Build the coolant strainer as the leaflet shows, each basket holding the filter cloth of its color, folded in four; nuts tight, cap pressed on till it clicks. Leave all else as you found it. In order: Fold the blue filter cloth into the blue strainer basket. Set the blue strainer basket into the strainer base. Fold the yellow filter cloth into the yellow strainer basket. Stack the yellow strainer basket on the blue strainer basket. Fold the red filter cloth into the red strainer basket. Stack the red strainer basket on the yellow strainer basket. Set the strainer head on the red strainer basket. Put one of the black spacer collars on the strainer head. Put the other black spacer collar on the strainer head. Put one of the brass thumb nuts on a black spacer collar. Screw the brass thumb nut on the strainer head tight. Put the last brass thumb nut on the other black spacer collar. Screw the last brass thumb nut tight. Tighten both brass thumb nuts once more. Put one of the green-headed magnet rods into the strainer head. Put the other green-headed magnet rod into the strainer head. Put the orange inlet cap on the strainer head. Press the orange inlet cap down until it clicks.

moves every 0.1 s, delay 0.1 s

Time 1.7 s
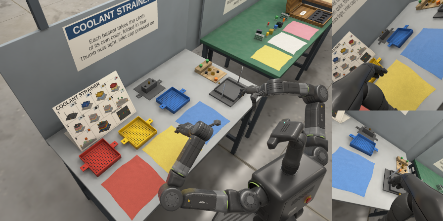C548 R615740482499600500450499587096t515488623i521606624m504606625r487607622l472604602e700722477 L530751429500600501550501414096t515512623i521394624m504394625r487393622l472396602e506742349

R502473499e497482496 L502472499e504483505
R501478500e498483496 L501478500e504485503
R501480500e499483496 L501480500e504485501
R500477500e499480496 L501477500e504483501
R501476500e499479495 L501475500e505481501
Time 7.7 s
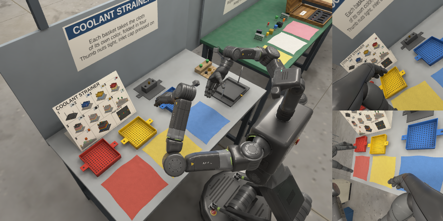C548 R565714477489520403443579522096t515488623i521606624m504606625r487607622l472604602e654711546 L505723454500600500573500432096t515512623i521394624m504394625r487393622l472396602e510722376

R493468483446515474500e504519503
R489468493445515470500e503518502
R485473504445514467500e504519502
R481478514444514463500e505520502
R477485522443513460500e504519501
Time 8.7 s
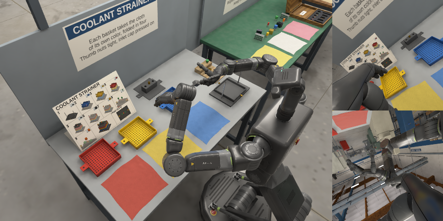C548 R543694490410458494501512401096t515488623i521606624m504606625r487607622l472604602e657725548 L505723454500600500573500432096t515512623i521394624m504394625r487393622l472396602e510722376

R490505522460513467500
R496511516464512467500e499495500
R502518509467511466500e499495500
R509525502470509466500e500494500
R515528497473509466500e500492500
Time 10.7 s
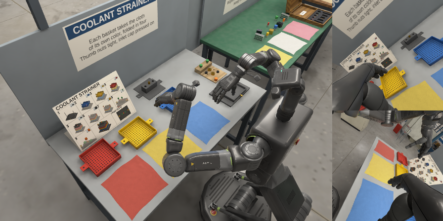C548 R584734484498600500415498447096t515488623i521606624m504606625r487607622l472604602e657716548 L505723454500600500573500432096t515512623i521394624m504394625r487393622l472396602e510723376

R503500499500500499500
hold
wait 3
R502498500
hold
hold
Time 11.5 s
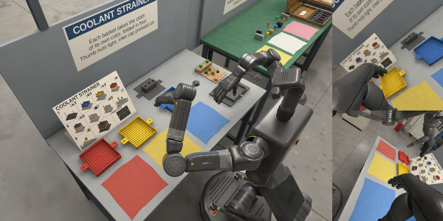C548 R585735484500600500415500447096t515488623i521606624m504606625r487607622l472604602e657716548 L505723454500600500573500432096t515512623i521394624m504394625r487393622l472396602e510723376

hold
Rm500499500
Ri498500500m500488501r500494501l500499501
Ri496500500m500457488r500467498l502482507
Ri495500500m501442464r502438474l505451500
Rm502455454r502444453l507437474
Ri498500500m502479464r503467451l505455455
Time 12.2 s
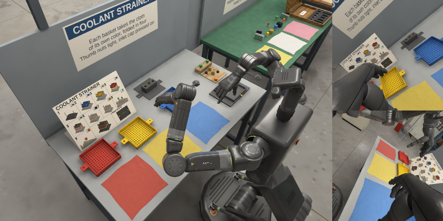C548 R585734484500600500415500447077t515488623i517605624m505555604r487557610l474570608e658716548 L505723454500600500573500432096t515512623i521394624m504394625r487393622l472396602e510723376

Rm501495484r502492471l503483458
Rm501498493l500499479
Rm500499495l501500496
Rr500501496l501500497
Li498500500m500512501r500507501l500501500
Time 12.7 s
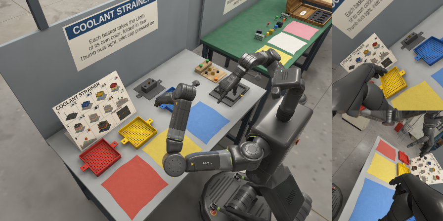C548 R585734484500600500415500447072t515488623i516605624m506544575r490539570l479538562e658716548 L505723454500600500573500432096t515512623i521394624m504394625r487393622l472396602e510723376

Rr500500498l500500498 Li496500500m500543488r500533498l502518507
Rr500500499l500500499 Li495500500m501559464r502562474l505549500
Lm502545454r502556453l507563475
Li498500500m502521464r503533451l505546453
Lm501505484r502508471l503518460
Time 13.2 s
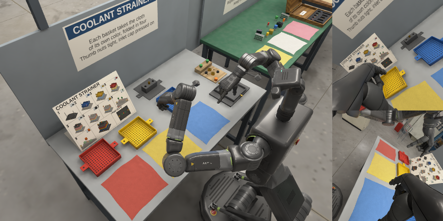C548 R585734484500600500415500447072t515488623i516605624m506543574r490540567l479539559e658716548 L505723454500600500573500432072t515512623i516396624m505454587r490458588l477455593e510723376

Lm500502493l500501479
Lm500501495l501500496
R501501499t500502501i500498501 L503501502500502500500t500498501i500502501r500499496l501499496
R501504498500499500500t500508502i500492502m500500499r500500498l500500499 L506505507500506500500t500492502i500508502m500500497r500499496e501496497
R500507497t500502501i500498501m500500501r500500499l500500501 L508510511500509500500t500498501i500502501m501500500l500499498e501496497
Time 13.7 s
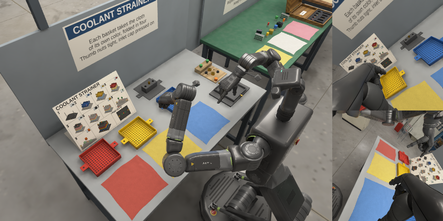C548 R585735484500600500415500447071t515488623i516605624m506543574r490540566l479539559e657716548 L505724454500600500573500431071t515512623i516395624m506457574r490461569l479462562e510723376

R500509497500498500500m500500501l500500501 L509511513500510500500m500500501
R500511497500498500500t500499500i500502500m500500501r500500501l500500501 L510513513500511500500t500501500i500498500m500500501
R499510498500498500500 L511512514501512500500
R499511497500498500500t500503501i500496501 L511513515501513500500t500497501i500504501
R499511496500498500500t500512503i500488503m500500498r500500499l500500498 L511514516500513500500t500488503i500512503m500500498r500500498l500500499
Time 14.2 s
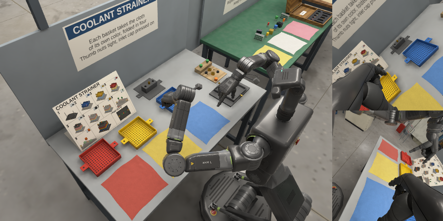C548 R584740483500600500417500445066t515491624i516601625m506543575r490540566l479539560e657718548 L510730461500600500558500418066t515509624i516399625m506457574r490460566l479461560e510724377

R500511496500498500500t500504500i500498500m500500499r499500500l500500499 L511515516500513500500t500496500i500502500m500500499r499500500l501500500
R499512497500498500500t500515503i500489502m500500499r500500499l500500499 L512516517500514500500t500485503i500511502m500500499r500500499l500500499
R499514496500497500500t499494499i499508498m500500501r500500501l500500501 L513517518500515500500t499506499i499492498m500500501r500500501l500500501
R499514496500497501500t499498499i499506498 L514518519500516500500t499502499i499494498
R499514496500497501500t500494498 L514518520501516500500t500506498
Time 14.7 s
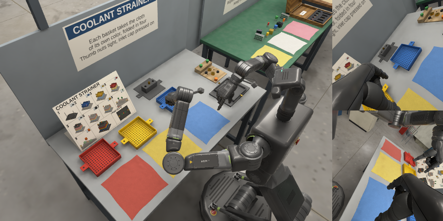C548 R583747481501600500419500441053t515500626i515593627m506543574r490540566l478539559e655722548 L515739470500600499536499407053t515500626i515407627m506457574r490460566l479461559e510729381

R499514496t500499499i500501499 L514519521501517500500t500501499i500499499
R499516496500497500500t500501499i500497499 L514519521501517500500t500499499i500503499
R499516495500497500500t500503500 L515520522500518500500t500497500
R498516495500497500500t500503500i500496500 L515520522500518500500t500497500i500504500
R498515496500497500500t500504500i500495500 L515520522500518500500t500496500i500505500
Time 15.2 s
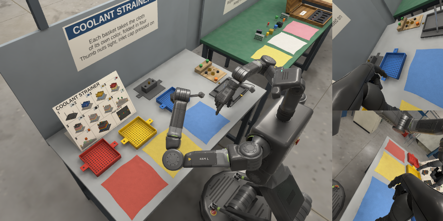C548 R582754479500600500422500437055t515499625i515594625m506543574r490540566l478539560e654727547 L522749481500600500507499400055t515501625i515406625m506456574r490460566l479461560e510735388

R498516496500497500500i500494500 L515520521501518500500i500506500
R499516496500497500500t500503500 L515520521501517500500t500497500
R499515495500497500500t500503500i500495500 L514519521500517501500t500497500i500505500
R499515495500497500500t500504500 L514518520500517500500t500496500
R498514496i500496500 L513518520500516500500i500504500
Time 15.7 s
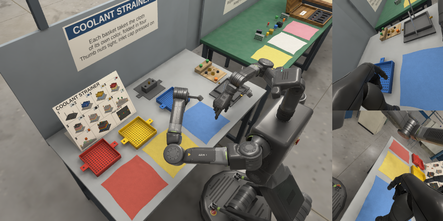C548 R581763477501600500425500433046t515504625i515586625m506543574r490540566l478539560e653732547 L529759492500600499477499403046t515496625i515414625m506456574r490460566l479461560e512741397

R498514496500498501500t500503500 L512517519501515500500t500497500e505506519
R499513496500497501500t500503500i500496500 L512516518501515500500t500497500i500503500
R499512496t500503500 L512515516501514500500t500497500
R499511497500498500500t500503500i500496500 L511515515500513500500t500497500i500504500
R499511497500498500500t500503500i500498500 L510514515500512500500t500497500
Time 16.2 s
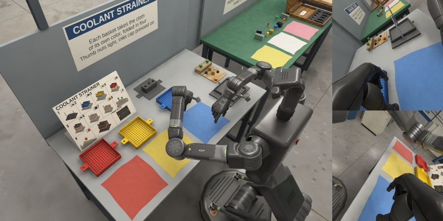C548 R580770476500600500428500431039t515508625i515581625m506543574r490540566l478539560e652737546 L535768501500600500453500412040t515492625i515418625m506456574r490460566l479461560e515744407

R499510497500498500500t500503500i500497500 L510513514500512500500t500497500i500503500
R499510496500498500500t500503500 L510513514500512501500t500497500i500502500
R499509496500498500500t500504500i500497500 L509512513500511501500t500497500i500503500
R499509496500498500500t500504500 L509511513500510500500t500496500i500502500
R499507497t500504500i500499500 L507509510501508500500t500496500
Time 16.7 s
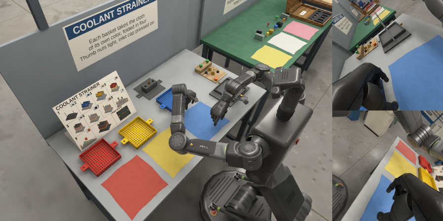C548 R579775474500600500431500428033t515513625i515577625m506543574r490540566l478539560e651740545 L539775508500600500436499423033t515488625i515422625m506456574r490460566l479461560e519747417

R500504498t501509499i501491499m500500499r500500499l501500499 L505505505501505500500i500504500l500500499
Rt501517497i502482497m500500497r500500497l501500497 Lt501487498i501514498m500500498r500500498l500500498
Rt500501500i500499500m500500501r500500499l501500500 L500498499t500498500i500502500m500500501r499500500l501500500
Rt499495501i499508501m500500501r500500501l500500501 Lt500501500i500496500m500500501
Lm500500501r500500501l500500501
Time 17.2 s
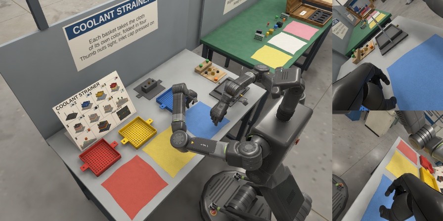C548 R579777474500600500431500428017t516524624i516568624m506543573r490540565l479539558e650741545 L541777510500600500431500427021t515479624i516430625m506457574r490460565l479461559e521748420

hold
R500501500 L501501499
R500505499 L501505499
R500509499 L500509499
R500511498 L500511499
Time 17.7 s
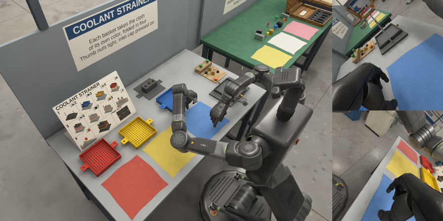C548 R579778474500600500431500428028t515517625i515577625m506543574r490540566l479539560e650742544 L541778510500600500431500427028t515483624i515423625m506457574r490460566l478461560e521748420

R500513499 L501513499
R500514498e502505499 L501514499
R500515499 L500515499
R500515498 L500515499
R501516498 L501515498
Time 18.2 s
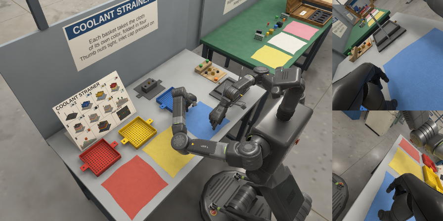C548 R578785474500600500431500428028t515517625i515577625m506543574r490540566l479539560e651745544 L540785510500600500431500427028t515483624i515423625m506457574r490460566l478461560e522751419

R501514498 L501513499
R500512499 L501512499
R500510499 L501511499
R500507499 L501507499
L500505499
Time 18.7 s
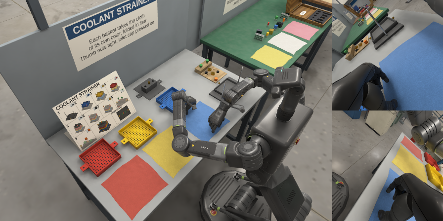C548 R578791473500600500431500428029t515516625i515577625m506543574r490540566l479539560e652749543 L541791510500600501431500427029t515484624i515423625m506457574r490460566l478461560e524755419

hold
hold
R500503500t501503500i500498500 L500503499t500494500i500504500
R500502500t501505500i500497500 L500502499t501481497i501517497m500500498r500500498l501500498
Rt501510499i501492499r500500499 Lt503463489i504534489m500500497r500500497
Rt502526494i502478495m500500497r500500497l500500498 Lt506453479i507543479m500500497l501500497
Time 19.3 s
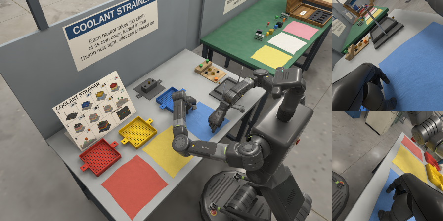C548 R578791473500600500431500428027t515517625i515575625m506543574r490540566l479539560e652749543 L541792510500600500431500427014t515474623i516433624m506457573r490460565l479461559e524755419

R501502499t504538487i505466488l501500497 L500500499t504469486i505527487m500500497r500500497l501500497
Rt503531489i504473490m500500497r500500497 Lt502483494i503514495m500500497r500500497
Rt501511497i500490497m500500497r500500497l501501497 Lt501492498i501509498m500500497r500500497l500500498
Rt500502500i496499500m500500497r500500497 Lt500500501i499501501m500500497r500500497l500500498
Rt500499501i497501501m500500497r500500497l500500498 Lt499505503i495497502m500500497l500500498
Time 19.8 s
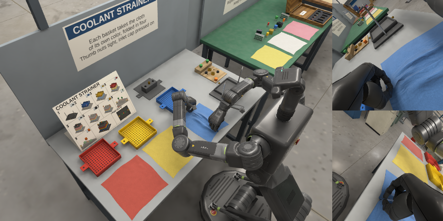C548 R578792473500600500431500428000t515541620i519555621m506543570r490540562l479539556e652749543 L541792510500600500431500427000t516456619i520448621m506457568r490460561l479461555e524755419

Rt501498501i499502501m500500499r500500499 Lt500505502i499496502m500500499
Rt500492502i498507502m500500502r500500502l501500501 Lt500509503i498491503m500500502r500500502l500500502
Rt500486503i498512503m500501504l500500503 Lt500514502i498485503m500499504r499499505l500499504
Rt500485503i498514503m500501504r499501504l500500503 Lt500515502i498483503m500500504l500500504
Rt500486503i499513503m500500502r499501504l500500504 Lt499514502i498483503r500499503l500500503
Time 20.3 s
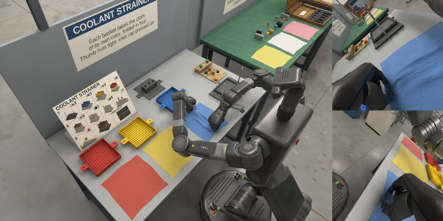C548 R578792473500600500431500428002t515534622i516560623m506544570r491540562l479539556e652749543 L541792510500600501431500427000t516465623i517443623m506456569r490460561l479461556e524755419

Rt500489502i499510502m500500502r500500502l500500502 Li498486502m500500502r500500502
Rt500492501i499508501r500500502 Li498488502m500500502r500500502l500500502
R501502500t500494500i499506500m500500502 Lt500502500i499490501m500500502
Li499491501m500500502r500500501
Lm500500502
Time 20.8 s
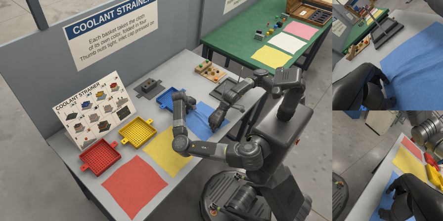C548 R578791473500600499431500428024t515520624i515574626m506544574r490540566l479539559e652749543 L541791510500600501431501427021t515478624i515427625m506456573r490460566l478461560e524755419

Rt500501500i500499500 Lt501494499i501504499
Rt502521496i503480496m500500498r500500498l500500499 Lt502477494i503522494m500500498r500500498l501500498
Rt504540486i506461485m500500497r500500497l500500497 Lt504461485i506539485m500500497r500500497
Rt507553471i509451470m500500497l501500497 Lt506455475i508545476m500500497l501500497
Rt505535480i506469480m500500497r500500497 Lt504472485i505526486m500500497r500500497
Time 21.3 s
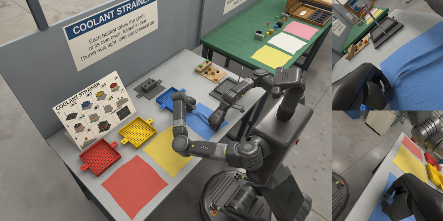C548 R578792474500600500431500428000t517539620i517554621m506544572r490540564l478539557e652749543 L541792510500600500431500427000t517459620i517445620m507456572r490460564l479461558e524755419

Rt503527487i504475487m500500497r500500497l501501498 Lt502478490i503521491m500500497r500500497l501500497
Rt502521491i503481491m500500497l501501498 Lt501484494i502515495m500500497
Rt502518493i503483493r500500498l500500498 Lt501488495i502512496r500500498l500500498
Rt501511496i501489496m500499500r500501500l501500500 Lt500494498i501507498m499500500r500499500l500500501
Rt499498501i499501501m500499503r500500502l500500502 Lt500505501i500496501m500501503r500500502l500500503
Rt499488503i499511503m500500505r500500504l500500503 Lt498513503i498489503m500502504
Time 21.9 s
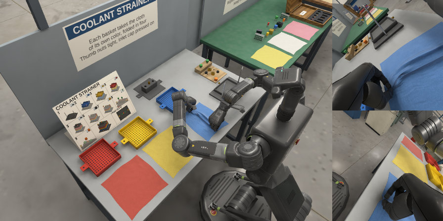C548 R578792473500600500431500428000t516540621i517555622m506544568r490540561l479540554e652749543 L541792510500600500431500427000t516459621i517445622m506456568r490460561l479461555e524755419

Rt499486503i498513503m500500505r500500504l500500503 Lt499515503i498487503m500501504r500500502l500500503
Rt499486503i498513503m500500502r500500502 Li498486504r500500502
Rt500489502i499509502m500500501r500500502l500500502 Lt500505501i498488502m500499502r500500502l500500502
Rt500492501i499507501 Li498490502r500500502
Lr500500502
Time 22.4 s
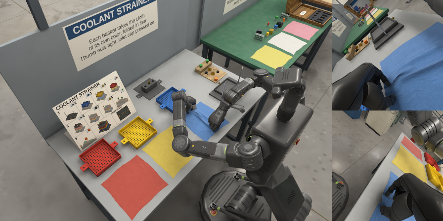C548 R578791473500600500431500428014t515527624i515567626m507543574r490540565l479540558e652749543 L541791510500600501431501427012t515474624i515435625m506457573r490460564l479461559e524755419

Rl500499501 Li499494501
Rt500502500i500497499 Lt500497500i500500501
Rt501513497i502486496m500500499r500500499l500500499 Lt500495499i501505499
Rt503528491i505471490m500500497r500500497l501500497 Lt501485496i502516496m500500498r500500498l500500498
Rt505540482i507462481 Lt500497499i501506498m500499500r499500500l501500500
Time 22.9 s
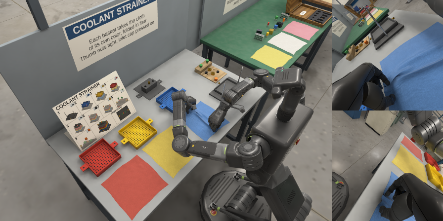C548 R578791473500600500431500428008t515529623i516562624m507543573r490540566l478539559e652749543 L541791510500600501431501427010t515471624i515433625m507457574r490460566l479461560e524755419

Rt505533483i506470483m500500497r500500497l501501497 Lt501490497i502512497m500499498r500500498l500500498
Rt503525488i504478488m500500497r500500497 Lt499507502i499492502m500500502r500500501l500500501
Rt504528486i505474486m500500497r500500497l500500498 Li499493502
Rt503526487i505476487m500500497r500500497l500500498 Lt501492498i501506498m499500500r500499500l501500500
Rt503522491i504479491m500500497r500500497l500500498 Lt503475490i504522491m500500497r500500497l501500497
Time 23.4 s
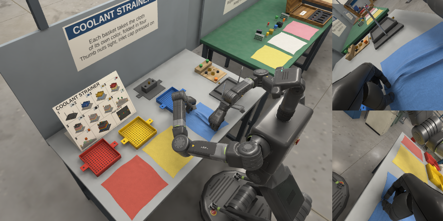C548 R578792473500600500431500428000t516539621i517554622m507544568r490540561l479540555e652749543 L541791510500600501431500427005t515468623i516440624m507457574r490460566l478461559e524755419

Rt502516494i503485494m500500497l500501498 Lt504469486i505528487
Rt501514495i502487495m500500497r500501497l500501498 Lt504471485i506527485m500500497r500500497
Rt501511497i501490497m500500497l500501498 Lt503473486i505525486m500500497r500500497l500500498
Rt502524490i503478489m500501499r499501499 Lt506461475i509536475m500500497l500500498
Rt506539477i508464476r499502500 Lt506461472i509536472m500500497r500500497l500499498
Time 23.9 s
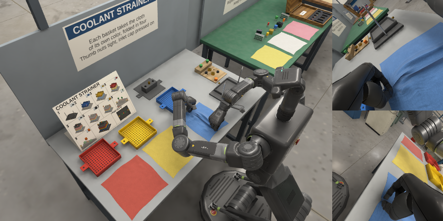C548 R578792473500600500431500428000t515538622i517554623m507544564r491541557l478541552e652749543 L541792510500600500431500427000t516457621i517449622m506456569r490460561l479461556e524755419

Rt508545468i511458467m500501500 Lt507460472i509537471m500500497r500500497l501499498
Rt508545468r500502499 Lt508460471i509538470m500500497l500499498
Rt508545468m500500499 Lm500500497r500499498l500499498
Rt508545468i511457466 Li509539469m500500497l500499498
Ri511456466 Lt512474481i504517487m500500498r500499499
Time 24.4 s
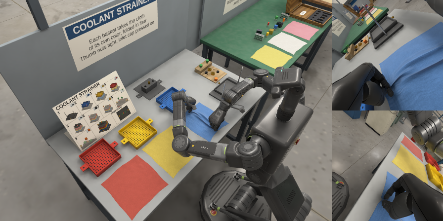C548 R578792473500600500431500428000t515540622i516555624m507545564r490543556l478541551e652749543 L541792510500600500431500427000t510441613i521470609m506454565r490459558l479459552e524755419

Lt504521512i494472516m500502510r500501509l500502508
Lt505520513i495475517
Lt505519511i496480513
Lt506511505i498489506
Lt507510505i499493503
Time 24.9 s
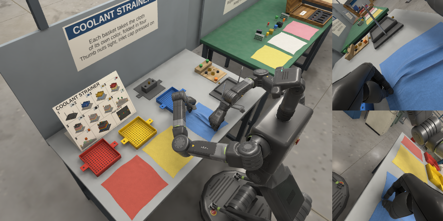C548 R578792473500600500431500428000t515541622i516555624m507545563r490543556l478541551e652749543 L541792510500600500431500427000t508448620i519459622m506456574r491460566l478461560e524755419

Lt507506504i499494502
Lt507505504i499495502
hold
Lt507503503
Lt508495498i501508496m500501499r500500499l501500499
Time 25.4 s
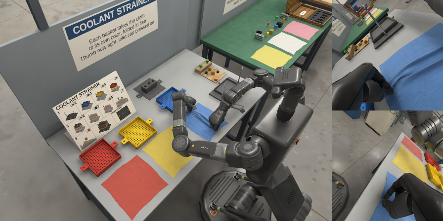C548 R578792473500600500431500428000t515541622i516555624m507545563r490543556l478541551e652749543 L541792510500600500431500427000t507450622i518457623m506456574r490460566l478461560e524755419

R500500499 L500499499t511475485i506527482m500501497r500500497l501500497
R500497499 L500497499t515460468i510540463m500500497
R500494499 L499493499t514460467i509537463m500500497r500500497l501500497
R500490498 L499490498t514465472i508530469m500500497r500500497l500500497
R500488498 L499488498t513471477i505517482m500500498
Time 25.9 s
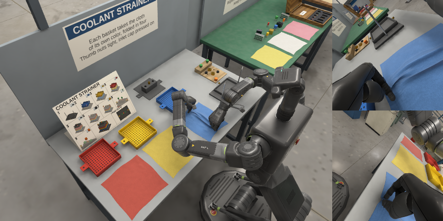C548 R578790473500600500431500428000t515541622i516555624m507545563r490543556l478541551e652748543 L540791510500600500431500427000t509439615i522477610m506452571r491460563l479461557e523755419

R499487497 L500487498t513472478i504516484m500500498r500500497l500500498
R499487498 L499486498i503514486m500500498r500500497l500499498
R499487498 L499487497t511476483i503513488m500501498l501499498
R500488498 L499488498t506492496i501501500m500500497r499499497l500499498
R500489498 L499489498t505497498i501497503l500499498
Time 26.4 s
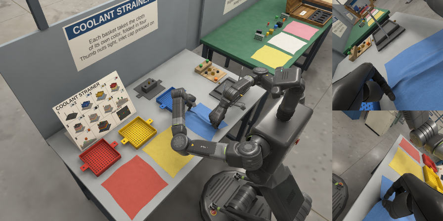C548 R578785473500600500431500428000t515541622i516555624m507545563r490543556l478541551e650746543 L540785509500600500431500427000t511435613i522476611m506448570r491460559l479460553e522752419

R500491498 L499490499t503516507i498480511m500500496r500499497l500500498e497492501
R500494499 Lt503506503i500490507r500499497l500499498
L501497499t503508503i501488507l500499498
Lt503513505i501484508m500501498r500499498l500499498
Lt503513505i500488505m500503500r499498500l500499500
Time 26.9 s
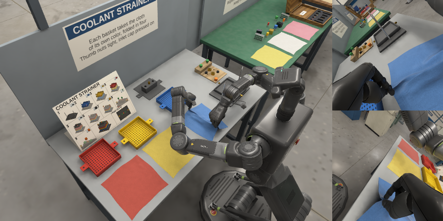C548 R577782472500600500431500428000t515541622i516555624m507545563r490543556l478541551e649744543 L539782509500600500431500427000t510443616i521463621m506448567r490459555l478458550e521750418

Lt502511504m500505501r499499502l500500502
Lm500505502r500500504l501501504
Lm501504501r500501504
L501498499i501495502m501503500r500500503l501501503
Lt502505502r500500502
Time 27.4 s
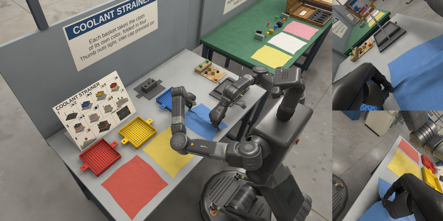C548 R577782472500600500431500428000t515541622i516555624m507545563r490543556l478541551e649744543 L539782509500600500431500427000t509451619i520456624m506455568r490459559l479459553e521750418

Lm500501500
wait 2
Lt501504501i501494502m500500501
Lt499516505i502482505m499502512r500500501
Lt500532506i504462505m498495535r500500502l501501501
Lt501548503i504448499m499459553r500502503l501501502
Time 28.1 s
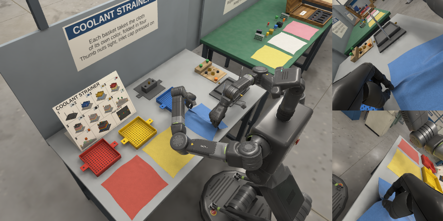C548 R577782472500600500431500428000t515541622i516555624m507545563r490543556l478541551e649744543 L539782509500600500431500427000t509461622i522445627m506458574r490459561l479459555e521750418

Lt503548498i503459497m499443545r500501505l500501504
Lt504533496m500449523r500501503l500501504
Lt503515497i500487496m503470504r500500502l500500502
Lt502504499m502486499r500500501l500500501
Lt501500500
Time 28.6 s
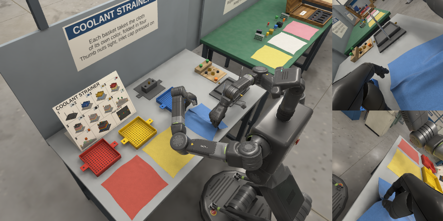C548 R577782472500600500431500428000t515541622i516555624m507545563r490543556l478541551e649744543 L539782509500600500431500427096t513513622i525397625m505399626r490460565l479461559e521750418

Lt501489502i500503501m501505500
L501500499t501483502i500509501m500512500
L502501499t501482501i499510500
L502501499t501486501i499507499m500511500
L502501500t501487500m500512500
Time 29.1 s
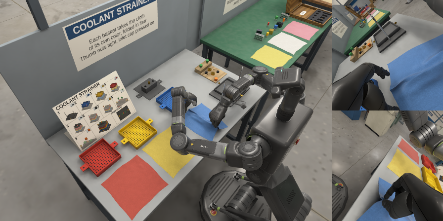C548 R577782472500600500431500428000t515541622i516555624m507545563r490543556l478541551e649744543 L540782509500600500431500427074t514496624i524407627m506406625r490460566l479461559e521750418

L502501500t500494500i500505499m500512500
L502502500t500494500i500511500m500512500
L502502499t500496500i500512500m500505500
L503502499i500511500m500505500
L503502500i500505500
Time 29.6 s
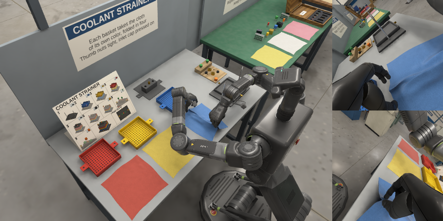C548 R577782472500600500431500428000t515541622i516555624m507545563r490543556l478541551e649744543 L540783509500600500431500427050t515485624i524419626m506421626r490460566l479461559e522750418

L503502500t500498500i500501500
L503502500t501488498i499505499m500507498r500500498l500500499
L502502499t500499500i500501500m500500499r500500501l500500501
L502502500t500502500m500499500r500500501
L502502500l500500501
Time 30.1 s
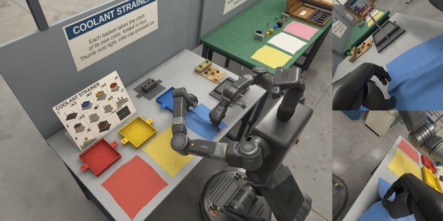C548 R577782472500600500431500428000t515541622i516555624m507545563r490543556l478541551e649744543 L541785510500600500431500427039t515479624i523425625m506426624r490460565l478461559e522751418

L502501500
L502501499
hold
L501501499
L501503500
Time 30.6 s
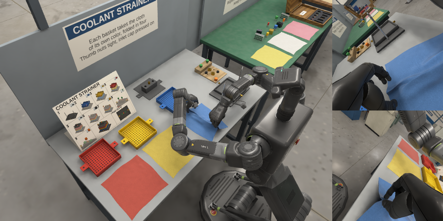C548 R577782472500600500431500428000t515541622i516555624m507545563r490543556l478541551e649744543 L542786510500600500431500427045t515483624i524423626m506424625r490460566l478461560e522752419

L501505500
L501506499
L500506499
L500507499
L501507499
